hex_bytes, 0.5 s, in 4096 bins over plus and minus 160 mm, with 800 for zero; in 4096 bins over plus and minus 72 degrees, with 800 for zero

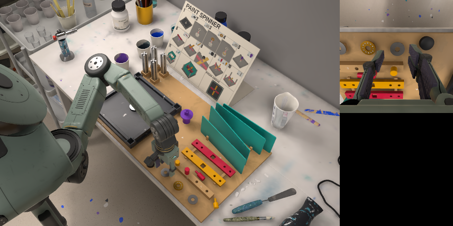R -22 1127 613, 0 100 -1, -68 1 73, 50. Camera 1195, -1 80 61, 100 1 0

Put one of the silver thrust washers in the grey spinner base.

7FD80484D800800800947
